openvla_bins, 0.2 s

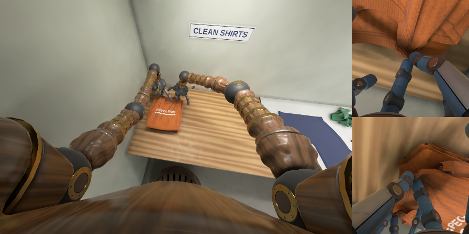R 24 -192 1113, -14 36 92, -57 73 -38, 0, tips 0 -5 181, 116 0 177, 0 12 184, -116 0 177. L -137 -220 1126, 8 50 86, -61 71 -35, 0, tips 0 11 182, 115 0 177, 0 -7 182, -116 0 177. Base. Head 5 60. Camera 1771, 0 -49 -87

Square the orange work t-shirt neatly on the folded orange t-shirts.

129 129 126 126 130 134 0 128 128 128 128 128 128 128 128 128 128 128 128 131 129 125 128 129 130 0 128 128 128 128 128 128 128 128 128 128 128 128 128 128 128 128 128
